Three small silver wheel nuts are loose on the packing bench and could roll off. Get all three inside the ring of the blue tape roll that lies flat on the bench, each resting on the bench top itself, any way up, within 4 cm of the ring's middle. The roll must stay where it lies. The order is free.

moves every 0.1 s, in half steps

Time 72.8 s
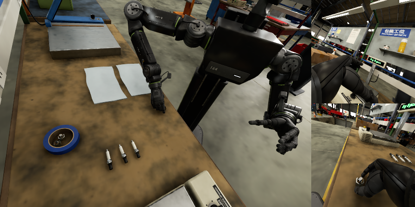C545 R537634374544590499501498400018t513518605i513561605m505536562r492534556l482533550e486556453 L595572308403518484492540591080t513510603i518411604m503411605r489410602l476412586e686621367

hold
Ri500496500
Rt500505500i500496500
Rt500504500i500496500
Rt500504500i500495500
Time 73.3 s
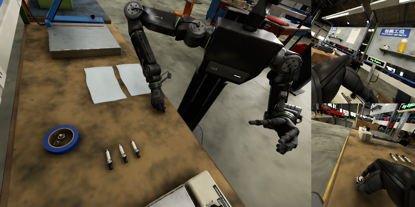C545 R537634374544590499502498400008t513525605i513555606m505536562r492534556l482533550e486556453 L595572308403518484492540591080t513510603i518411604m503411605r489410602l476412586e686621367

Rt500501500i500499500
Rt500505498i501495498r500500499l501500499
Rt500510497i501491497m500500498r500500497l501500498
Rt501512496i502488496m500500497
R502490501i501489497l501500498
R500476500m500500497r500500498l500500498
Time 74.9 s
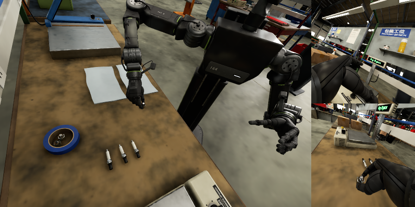C545 R505614356539592493483500402007t513527604i513555605m505538553r492534548l482535543e486553454 L595572308403518484492540591080t513510603i518411604m503411605r489410602l476412586e686621367

R374490433501526505500r499501499
R374494433500526507500
R375500432502528508500
R375504432502528508500
R375508432502526508500e488530423
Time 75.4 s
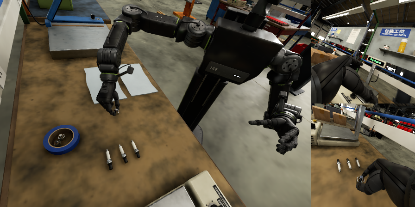C545 R479613342535593488466501406007t513527604i513555605m505538553r491535547l482535543e483559442 L595572308403518484492540591080t513510603i518411604m503411605r489410602l476412586e686621367

R375512432502526508500e492528413
R375516432502524508500e498526407
R375520432502524508500
R379526434500522507500
R384530437500520507500
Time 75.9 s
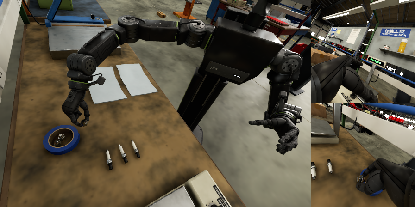C545 R454616327530594484451500413007t513527604i513555605m505538553r491535547l482535543e482565422 L595572308403518484492540591080t513510603i518411604m503411605r489410602l476412586e686621367

R401530447500516507500
R421526457500512507500
R449520472
R473512486501506505500
hold
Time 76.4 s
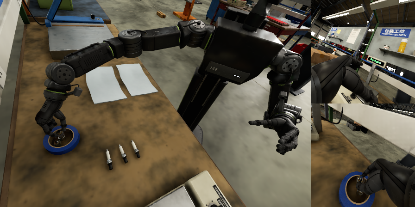C545 R438621319527595482445499416007t513527604i513555605m505538553r491535547l482535543e488570402 L595572308403518484492540591080t513510603i518411604m503411605r489410602l476412586e686621367

R497502501
hold
hold
R512504496500494500500
R521512492500488500500
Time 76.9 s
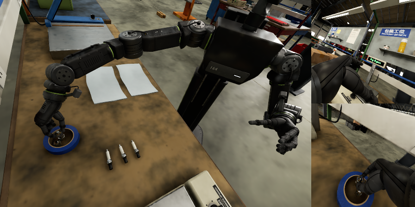C545 R438622318525595482445499417007t513527604i513555605m505538553r491535547l482535543e488570401 L595572308403518484492540591080t513510603i518411604m503411605r489410602l476412586e686621367

R527526491500482500500
R524538491501480503500
R518548494501484503500
R511550497
R506542501
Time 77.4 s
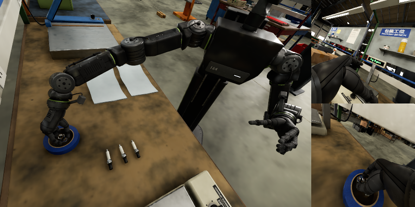C545 R441629317526595485454499411007t513527604i513555605m505538553r491535547l482535543e492574394 L595572308403518484492540591080t513510603i518411604m503411605r489410602l476412586e686621367

R505532503500500500500e543506433
R505518503e535500442
Re525498459
hold
hold
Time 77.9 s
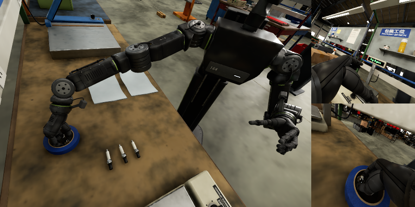C545 R441634317527595485455499411007t513527604i513555605m505538553r491535547l482535543e498574385 L595572308403518484492540591080t513510603i518411604m503411605r489410602l476412586e686621367

hold
hold
Rt500505499i501494499
Rt499500500i500500501
Rt500499500i500501500
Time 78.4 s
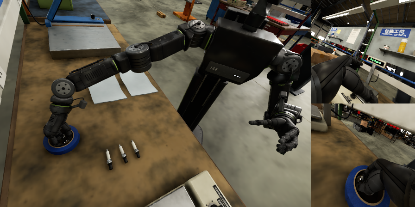C545 R441634317527595485454499411007t513526604i513555605m505538553r491535547l482535543e498574385 L595572308403518484492540591080t513510603i518411604m503411605r489410602l476412586e686621367

R505498503t500499500i500502500
Rt500499500
Rt500499500
hold
hold
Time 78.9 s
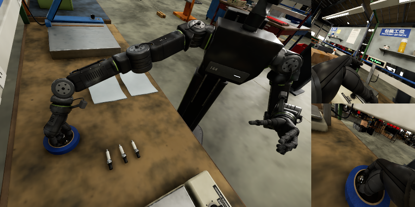C545 R441634317527595485454499411010t513525604i513557606m505538553r491535547l482535543e499574383 L595572308403518484492540591080t513510603i518411604m503411605r489410602l476412586e686621367

R502488501e477506530
R502476501e459502560
R503458502500496500500e460494567
R508438502500492500500t500499500i500499500
R513430501500482500500t500498500m500499503r500499502l500499502
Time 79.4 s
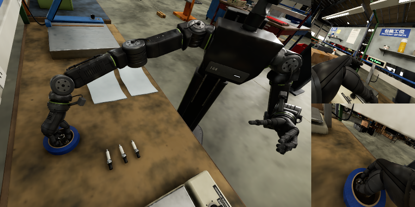C545 R441629317527595486456499410011t513524604i513557606m505538553r491535547l482535543e493573392 L595572308403518484492540591080t513510603i518411604m503411605r489410602l476412586e686621367

R521430496500472500500i500500499m500500505r500499505l500498504
R526440495498466499500t500498500i500501500m500500505l500499503e525462447
R531450495498466499500m500500503e525466452
R527462498500474500500m500500502r500500502l501500501e514476473
R521474501m500500502e503490490
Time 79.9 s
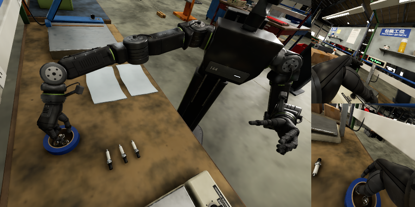C545 R445618315529595491475499403013t512522604i513558606m505537558r491534552l482533546e495567387 L595572308403518484492540591080t513510603i518411604m503411605r489410602l476412586e686621367

R512486503500494500500r500500502l500500501e499498497
Rm500500502l500500501e499500497
Rm500500502r500500502l500500501
Rl500500501
Rm500500502l500500501
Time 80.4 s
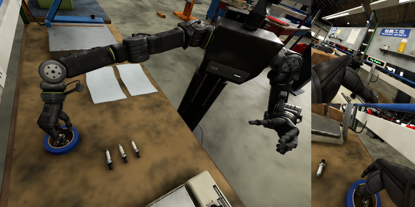C545 R446616315530595492477499403013t512522604i513558606m505537561r491534555l482533548e495566387 L595572308403518484492540591080t513510603i518411604m503411605r489410602l476412586e686621367

Rr500500501l500500501
R502494504t500497500i500502500l501500501e497502505
R504476505498506499500t500491500i500508500e473502540
R506456509498512496500t500486500i500513500l501500501e458500577 Le498502496
R519434523496520491500t500484500i500515500
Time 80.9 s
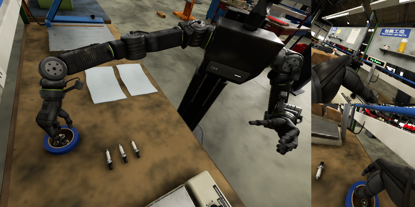C545 R446612316530595491474499404027t512512604i513567606m505537562r491534556l482533549e492566392 L595572308403518484492540591080t513510603i518411604m503411605r489410602l476412586e686621367

R534424540494530487500
R551422552491536483500
R561428561490538482500
R565436563490536482500
R563448562491532483500
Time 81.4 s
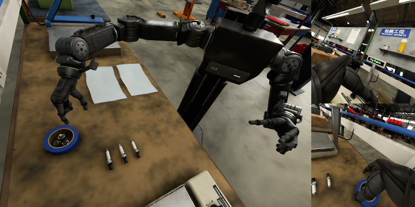C545 R456598325535591477451497413040t512503604i513575606m505537562r491534556l482533550e482562422 L595572308403518484492540591080t513510603i518411604m503411605r489410602l476412586e686621367

R553460551494524487500
R540472538495516490500
R525482524
hold
hold
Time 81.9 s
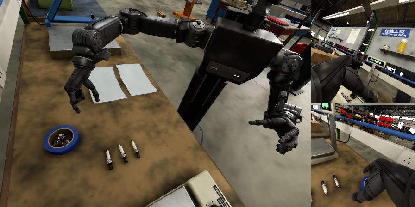C545 R462594331537588471443498418040t512503604i513575606m505537562r491534556l482533550e482559435 L595572308403518484492540591080t513510603i518411604m503411605r489410602l476412586e686621367

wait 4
R503496502
hold
R504496500500502500500
hold
hold
